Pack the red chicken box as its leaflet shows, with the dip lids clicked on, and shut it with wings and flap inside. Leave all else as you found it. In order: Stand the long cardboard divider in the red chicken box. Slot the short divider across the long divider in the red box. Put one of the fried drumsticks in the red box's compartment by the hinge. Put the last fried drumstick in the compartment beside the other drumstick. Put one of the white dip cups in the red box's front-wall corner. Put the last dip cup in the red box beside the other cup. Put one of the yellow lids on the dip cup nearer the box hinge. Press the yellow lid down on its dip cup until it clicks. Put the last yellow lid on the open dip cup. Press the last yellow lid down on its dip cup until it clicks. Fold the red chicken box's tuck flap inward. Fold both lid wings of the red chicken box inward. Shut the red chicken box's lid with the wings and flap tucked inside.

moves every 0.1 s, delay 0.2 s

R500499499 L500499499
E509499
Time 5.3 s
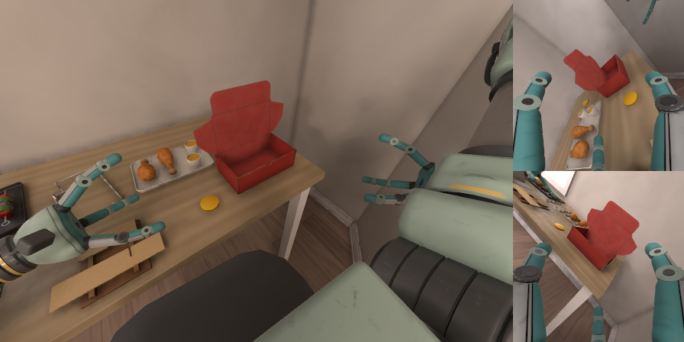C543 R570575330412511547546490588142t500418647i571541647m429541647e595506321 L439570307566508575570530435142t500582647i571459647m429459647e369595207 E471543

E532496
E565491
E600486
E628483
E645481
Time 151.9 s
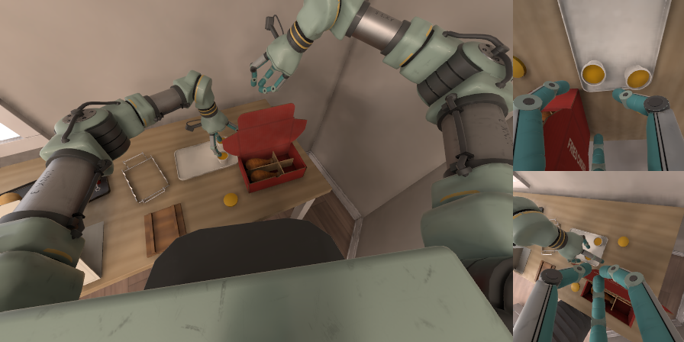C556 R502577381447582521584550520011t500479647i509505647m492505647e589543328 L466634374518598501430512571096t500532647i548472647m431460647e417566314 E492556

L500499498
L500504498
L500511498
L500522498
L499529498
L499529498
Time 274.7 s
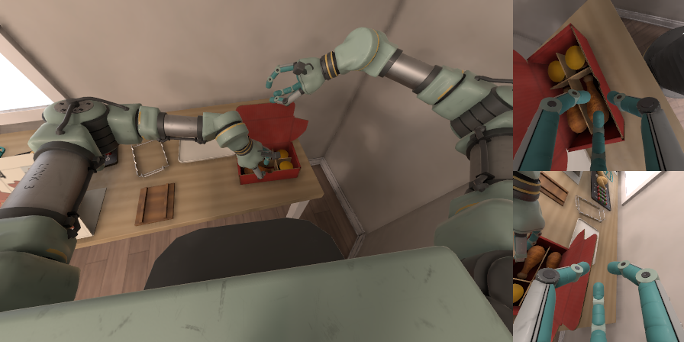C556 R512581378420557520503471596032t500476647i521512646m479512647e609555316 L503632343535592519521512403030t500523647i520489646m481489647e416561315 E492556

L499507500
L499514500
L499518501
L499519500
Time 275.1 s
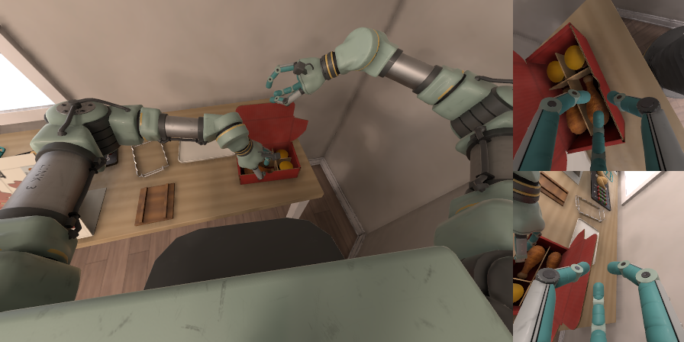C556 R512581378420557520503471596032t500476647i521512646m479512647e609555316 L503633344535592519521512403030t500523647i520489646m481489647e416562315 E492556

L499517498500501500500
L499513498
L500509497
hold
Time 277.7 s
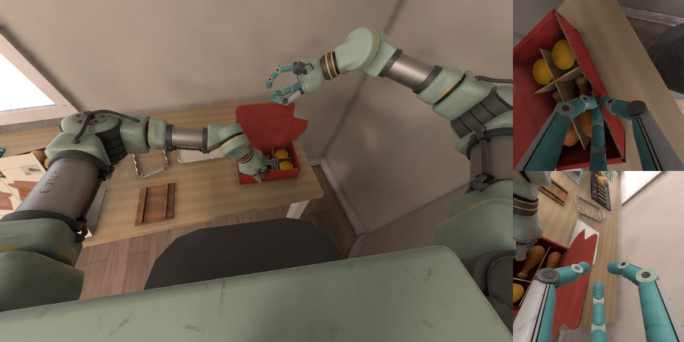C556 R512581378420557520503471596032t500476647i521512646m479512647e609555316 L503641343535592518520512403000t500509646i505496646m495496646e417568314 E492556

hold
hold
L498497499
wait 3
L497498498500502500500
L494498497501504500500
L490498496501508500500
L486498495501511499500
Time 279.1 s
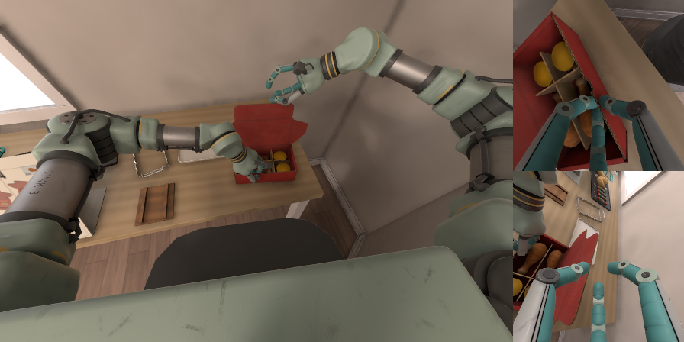C556 R512581378420557520503471596032t500476647i521512646m479512647e609555316 L498641342537592514508512401000t500509646i505496646m495496646e413566313 E492556

hold
L496498499500503500500
hold
hold
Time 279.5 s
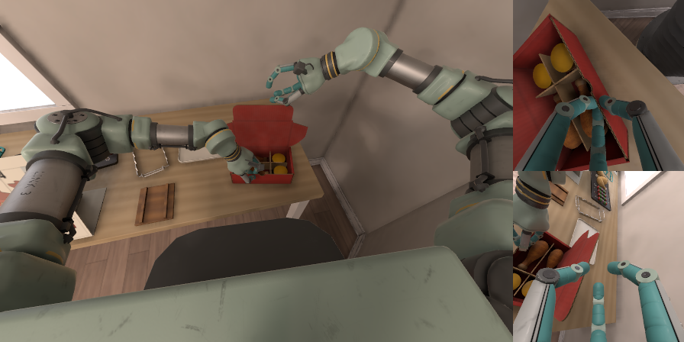C556 R512581378420557520503471596032t500476647i521512646m479512647e609555316 L495641342539592510498512401000t500509646i505496646m495496646e410565312 E492556

L499498498
hold
R497500498
R494504499
R489510499500501500500
R484517500
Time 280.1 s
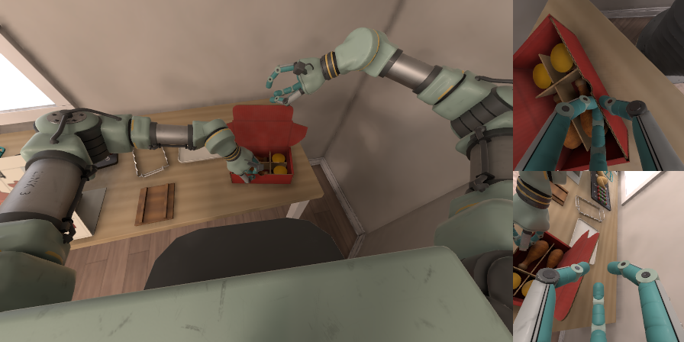C556 R512581378420557520503471596032t500476647i521512646m479512647e609555316 L495641342538592510498512401000t500509646i505496646m495496646e410565312 E492556

R482521500e487509509
R483523499
R486522498
R488520497
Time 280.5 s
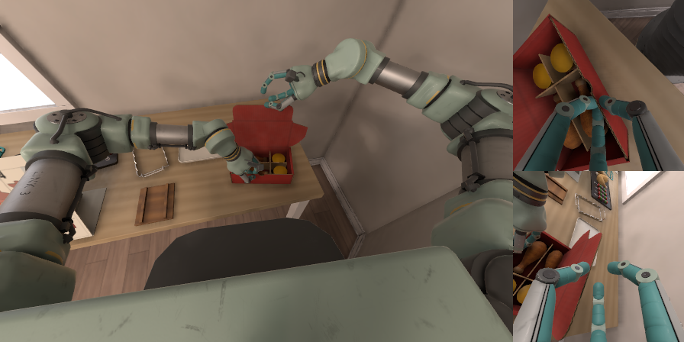C556 R508587378420557521504471596032t500476647i521512646m479512647e607557318 L495641342538592510498512401000t500509646i505496646m495496646e410565312 E492556

R491517496
R493513496
R495508497
hold
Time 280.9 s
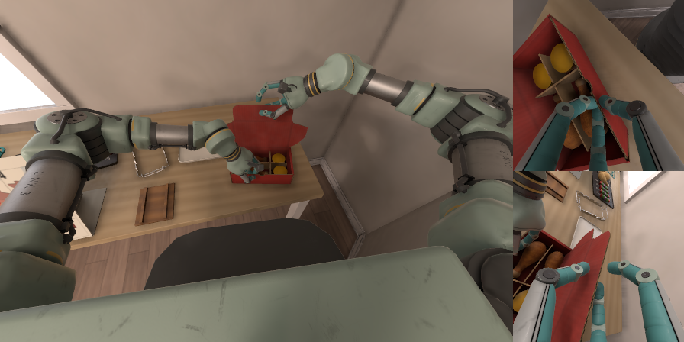C556 R504594378420557521504471596032t500476647i521512646m479512647e605560319 L495641342538592510498512401000t500509646i505496646m495496646e410565312 E492556

hold
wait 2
Rt500505500i496498500m504498500
hold
Rt500505500i496498500m504498500
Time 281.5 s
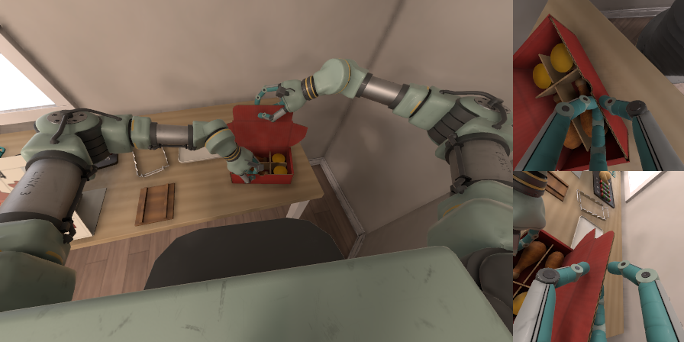C556 R503595378420557521504471596032t500476647i521512646m479512647e604562319 L495641342538592510498512401000t500509646i505496646m495496646e410565312 E492556

Rt500505500i496497500m504497500
Rt500505500i496497500m504497500
Rt500505500i496497500m504497500
Rt500505500i495498500m505498500
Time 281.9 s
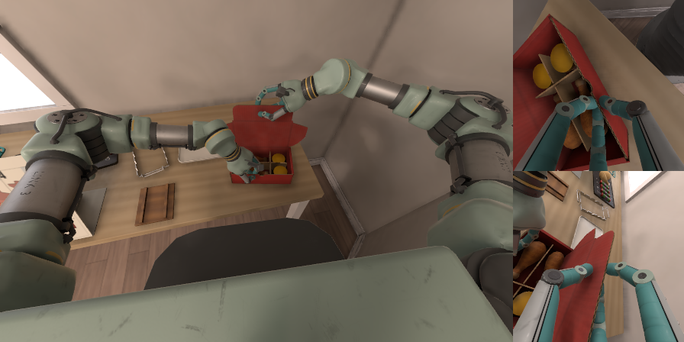C556 R503595378420557521504471596021t500483647i516510647m484510647e604562319 L495641342538592510498512401000t500509646i505496646m495496646e410565312 E492556

Rt500501500i495497500m505498500
Ri495497500m505497500
Ri495496500m505497500
Ri494496499m505497500
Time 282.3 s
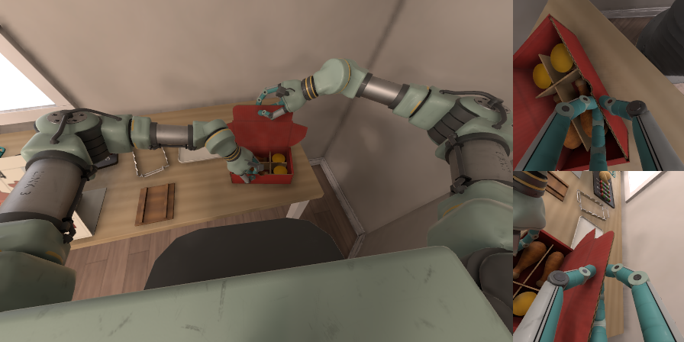C556 R503595378420557521504471596011t500487647i512508647m489507647e604562319 L495641342538592510498512401000t500509646i505496646m495496646e410565312 E492556

Ri494495499m505497500
Rt500509496i490493493m509495494
Rt500517491i481488485m518490486
Rt500522487i474485478m524487479
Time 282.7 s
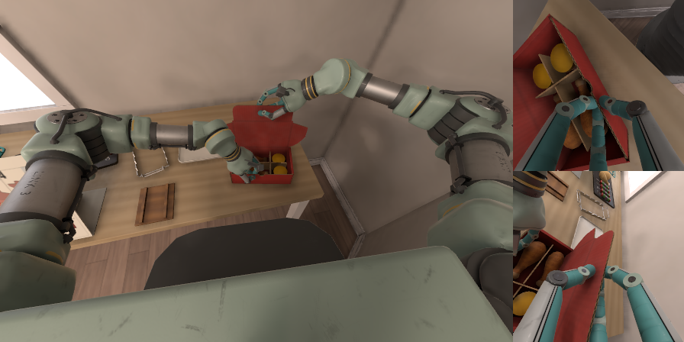C556 R503595378420557521504471596005t500486647i508505648m494503647e604562319 L495641342538592510498512401000t500509646i505496646m495496646e410565312 E492556

Ri475485479
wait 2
R500499497503500500500
R500500496506500500500
R500501493511501500500
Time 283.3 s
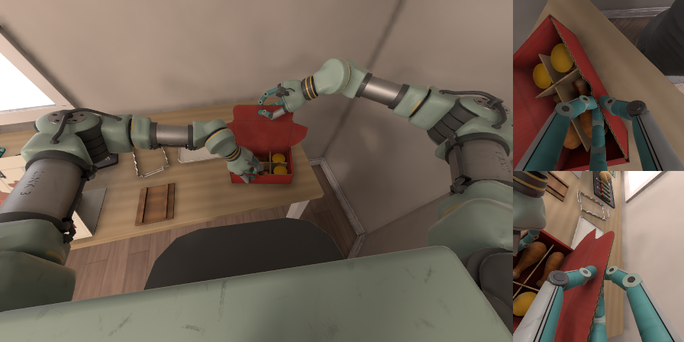C556 R503595377420557521504471596000t500489646i505504646m495502645e604562319 L495641342538592510498512401000t500509646i505496646m495496646e410565312 E492556

R500503491515501500500
R500504489517501500500
R500505489518500499500
R500506489519500499500
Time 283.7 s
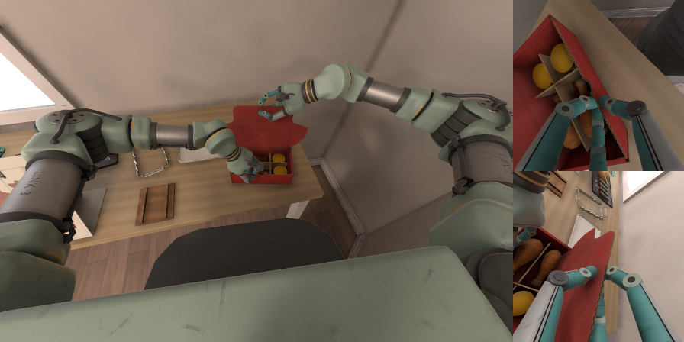C556 R503596376420554526505462593000t500489645i505505646m496502645e606562318 L495641342538592510498512401000t500509646i505496646m495496646e410565312 E492556

R500507489519500499500
R500509489518500499500t500519489
R501510489517500499500
R501513488516500499500
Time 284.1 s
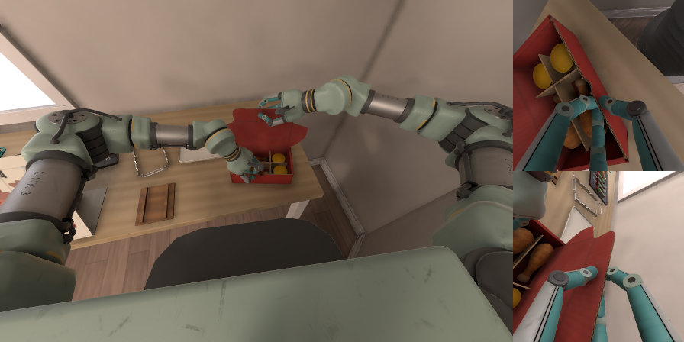C556 R503596374420548537505444583000t500490645i505506646m496502645e610564315 L495641342538592510498512401000t500509646i505496646m495496646e410565312 E492556

R501515487514500499500
R500518486512500499500t500517490
R500520486509501499500
R501521486507501499500
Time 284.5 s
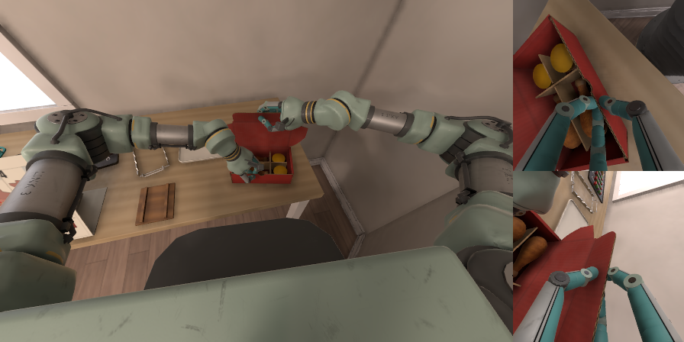C556 R503597371420540545505430571000t500491645i505507646m496504645e612570312 L495641342538592510498512401000t500509646i505495646m495496646e410565312 E492556

R501521487505501499500
R500520488504501499500
R500519489503501499500t500517490
R500514491
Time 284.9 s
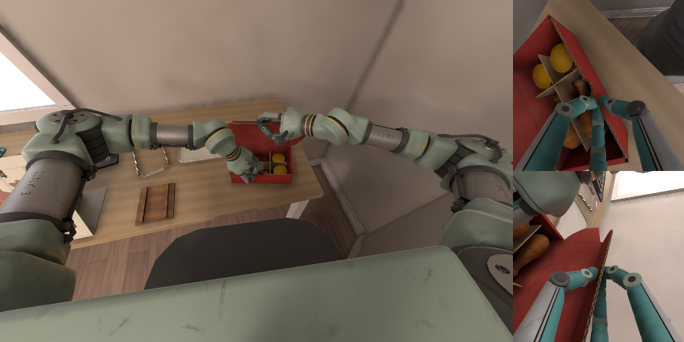C556 R503602367420535549505423563000t500491645i507504646m498505645e613578308 L495641342538592510498512401000t500509646i505496646m495496646e410565312 E492556

R500507493499500499500e499508497
R500498496496500499500t500518489e500498502
R500491498493500499500
R500486500491500499500
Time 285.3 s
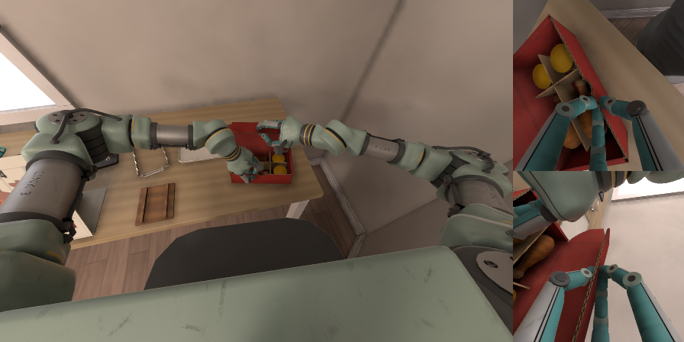C556 R503605364420533550505421561001t500490646i508503647m499507644e614584305 L495641342538592510498512401000t500509646i505496646m495496646e410565312 E492556

R500484501489500499500
R500485502489500499500
R500487502491500500500
R500491501494500500500
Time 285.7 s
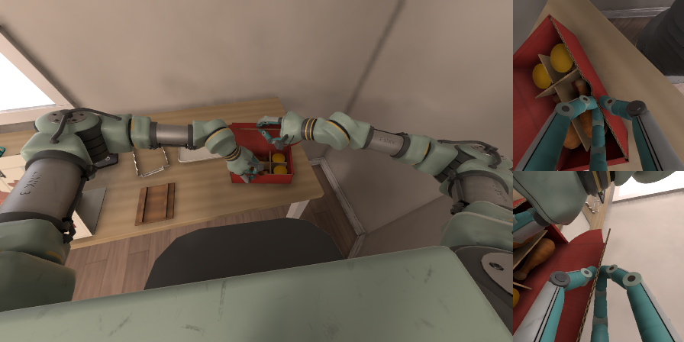C556 R503602364420538547505426567000t500490646i508503646m498505644e614579306 L495641342538592510498512401000t500509646i505496646m495496646e410565312 E492556

R499494499
hold
hold
hold
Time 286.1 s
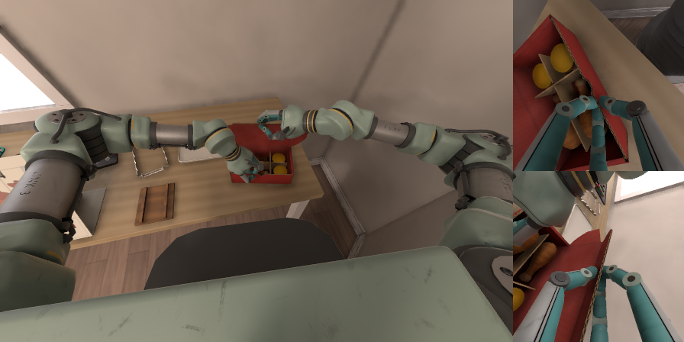C556 R504599365420542544505432573000t500490646i507503646m498504644e614574308 L495641342538592510498512401000t500509646i505496646m495496646e410565312 E492556

hold
hold
hold
R498498498
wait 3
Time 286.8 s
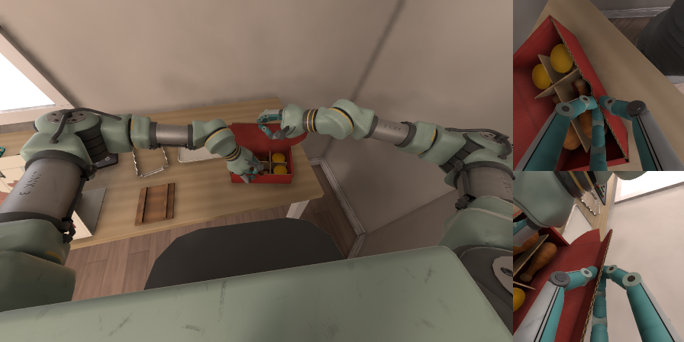C556 R503599364420542544505432573000t500490646i507503646m498504644e614574308 L495641342538592510498512401000t500509646i505496646m495496646e410565312 E492556

Rt500514492i480489486m516488488 Lt500484491i482512486m519511486
Rt500505498i493496496m506496497 Lt500495497i493504496m507504496
Rt500499500i501500500m499500500 Lt500501500i501500500m499500500
Rt500498500i502501500m498501500 Lt500502500i502499500m498499500
Rt500497499i502501499m498501499 Lt500502499i503499499m498499499
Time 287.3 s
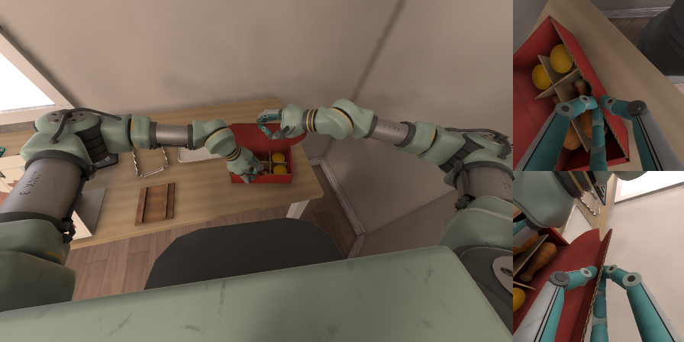C556 R503599364420542544505432573001t500489646i508503647m497505645e614574309 L495641342538592510498512401001t500510646i506495646m494496646e410565312 E492556

Rt500497499i503502499m497502499 Lt500503499i503498499m497498499
Rt500488500i512508499m487506501 Lt500512500i513493500m489494500
Rt500490501i513509500m486506502 Li513493501m488493501
Ri509506501m488504502 Lt500507501i510496501
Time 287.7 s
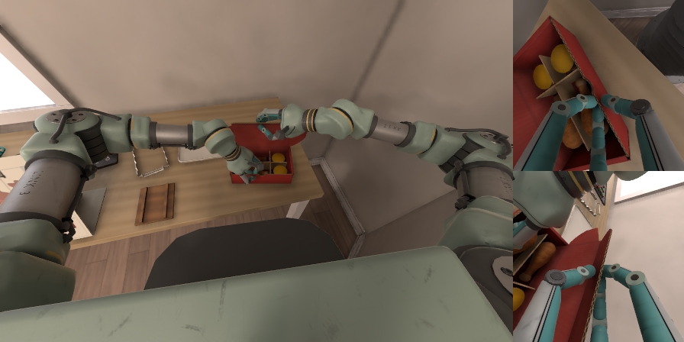C556 R503599364420542544505432573008t500485646i511505646m494507644e614574309 L495641342538592510498512401008t500514646i509493646m491494645e410565312 E492556

Ri503502501 Lt500502500
hold
Lm499500500
Rm499500500
